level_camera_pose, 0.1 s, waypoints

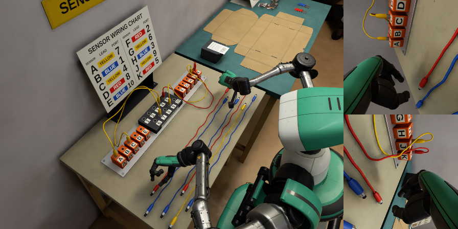R 317 886 930, 40 68 61, -83 0 56, 10, tips 15 29 124, 15 65 125, 7 44 74, -10 40 66, -21 39 59. L -42 888 385, -40 69 -60, 83 1 -55, 11, tips 16 -29 124, 15 -65 125, 6 -44 74, -10 -40 66, -21 -39 59. Base. Camera 1805, 1 78 63, 100 -2 0
R579722482540568561417500556010t500500500i500500500m500500500r500500500l500500500 L489722346460569440583501445011t500500500i500500500m500500500r500500500l500500500 B500500500

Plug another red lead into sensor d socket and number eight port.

R579727482540568561417499555011t500499500i499500500r500501500l500500499 L489728346459569440583501445011t501500500i499500500m500501499r500500499l501500499 B499500500
